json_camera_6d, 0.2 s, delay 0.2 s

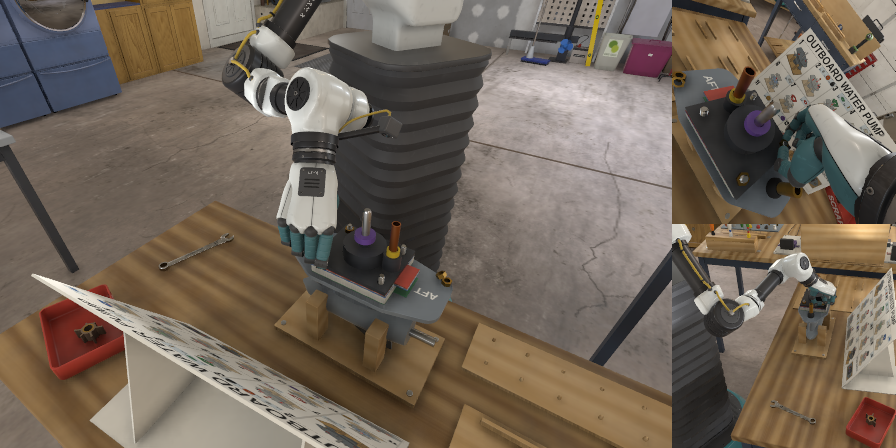R -20 50 544, -1 79 61, -6 61 -79, 1, tips 18 35 105, 19 58 107, 6 43 72, -9 40 64, -21 39 58. Base. Camera 562, 1 -79 -61
{"arm": {"position": [-0.020, 0.050, 0.544], "rotation": [0.998, 0.049, -0.044, -0.065, 0.609, -0.791], "gripper": 0.001, "thumb": [0.018, 0.035, 0.105], "index": [0.019, 0.058, 0.107], "middle": [0.006, 0.043, 0.072], "ring": [-0.009, 0.040, 0.064], "little": [-0.021, 0.039, 0.058]}, "base": [0.000, 0.000, 0.000]}

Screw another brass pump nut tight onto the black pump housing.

{"arm": {"position": [-0.018, 0.048, 0.544], "rotation": [0.783, 0.388, -0.487, -0.622, 0.470, -0.626], "gripper": 0.000, "thumb": [0.018, 0.035, 0.105], "index": [0.020, 0.058, 0.107], "middle": [0.006, 0.043, 0.073], "ring": [-0.009, 0.040, 0.063], "little": [-0.022, 0.039, 0.057]}, "base": [0.000, 0.000, -0.001]}
